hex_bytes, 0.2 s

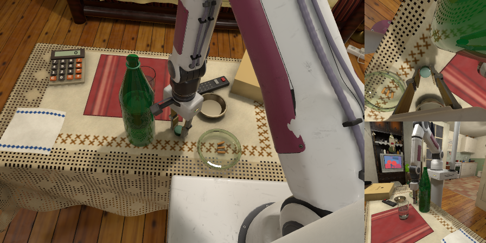R 44 717 447, 0 100 0, -73 0 68, 31. Camera 743, 6 83 55, 100 -7 0

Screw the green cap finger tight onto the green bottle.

7F87E66A88248117ABFFF
